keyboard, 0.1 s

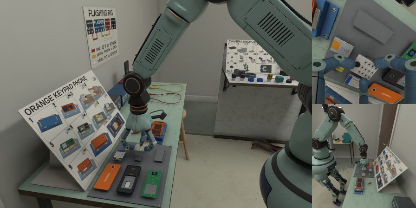R -61 453 617, 0 100 0, -18 0 -98, 40, tips 0 -26 132, 25 14 133, -25 14 133. Base. Camera 496, 0 41 91, 100 1 0

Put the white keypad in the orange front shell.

> d8 r2 w18 x15
